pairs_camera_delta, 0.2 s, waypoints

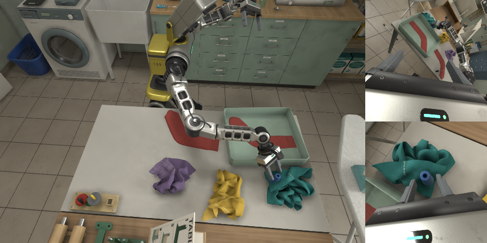R 423 237 1021, 41 86 31, -77 51 -38, 50. L 368 -502 1171, 10 99 -3, -81 6 -58, 110. Base. Camera 1835, -1 -60 -80

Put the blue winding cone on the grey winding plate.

R: position x=+7 y=+17 z=+11 rotation rx=+0.4 ry=+0.1 rz=-0.1 | L: position x=+0 y=+0 z=+0 | base forward=-1 left=+0 turn_left=+0.0
